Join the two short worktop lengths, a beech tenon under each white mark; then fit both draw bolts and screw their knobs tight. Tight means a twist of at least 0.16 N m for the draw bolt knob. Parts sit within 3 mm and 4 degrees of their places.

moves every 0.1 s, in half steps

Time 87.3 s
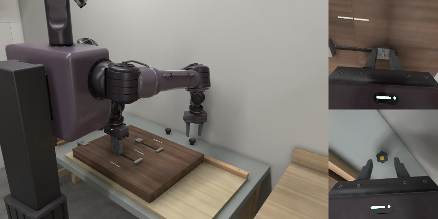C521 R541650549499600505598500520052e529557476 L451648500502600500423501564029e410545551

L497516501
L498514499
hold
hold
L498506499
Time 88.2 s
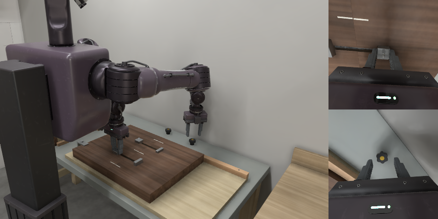C521 R541650549499600505598500520052e529557476 L451648500501600500423501564035e410545551

hold
hold
L496498500
hold
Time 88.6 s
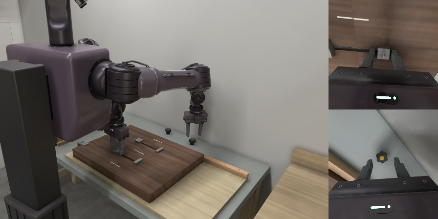C521 R541650549499600505598500520052e529557476 L451648500501600500423500564040e411545551

hold
hold
L501474496
L508452490
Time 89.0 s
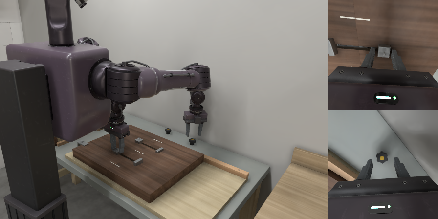C521 R541650549499600505598500520052e529557476 L452646500501600500423500564040e411544551

L532462470
L558486448
L571496436
L570500438e566504443
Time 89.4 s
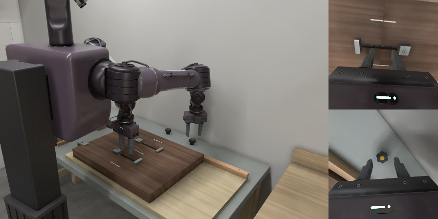C521 R541650549499600505598500520052e529557476 L465641489500600500423500564040e422543543

L554510453
L531518471
L512522487
L501520496
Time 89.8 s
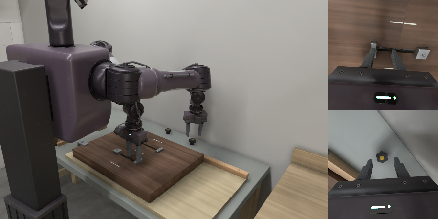C521 R541650549499600505598500520052e529557476 L472645483500600501423500564040e430545535

L496520499
L496522500
L496518500
hold
